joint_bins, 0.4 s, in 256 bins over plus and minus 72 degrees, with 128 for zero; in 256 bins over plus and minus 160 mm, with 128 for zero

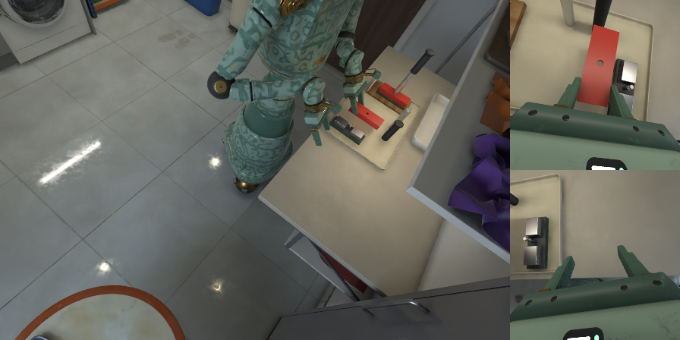R joints -2 45 -27 136 42 -87 60, 361 -219 949, 56 14 -82, 25 -97 0, 80. L joints 11 7 -55 116 18 -118 97, 372 39 934, 61 7 -79, 11 -99 0, 50. Torso joints 432. Base. Camera 509 -954 1742, -23 46 -86, 71 68 18

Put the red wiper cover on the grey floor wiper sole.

128 128 128 128 128 128 128 185 131 110 119 111 121 125 135 94 128 128 128 128
